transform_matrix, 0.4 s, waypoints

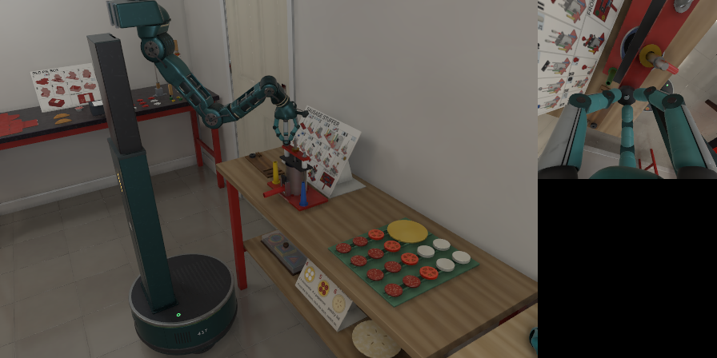R 476 -286 233, -1 0 -100, -100 2 1, 22, tips 0 -19 152, 17 10 152, -16 9 152. Base. Camera -345 -1714 906, 40 79 -46, 88 -48 -5
matrix: -0.023 -1.000 -0.005 0.476 -1.000 0.023 0.005 -0.286 -0.005 0.005 -1.000 0.233; gripper: 0.022; thumb: 0.000 -0.019 0.152; index: 0.017 0.010 0.152; middle: -0.016 0.009 0.152
base: 0.000 0.000 0.000

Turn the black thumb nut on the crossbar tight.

matrix: -0.295 -0.955 -0.005 0.477 -0.955 0.295 0.000 -0.286 0.002 0.005 -1.000 0.237; middle: -0.016 0.010 0.153
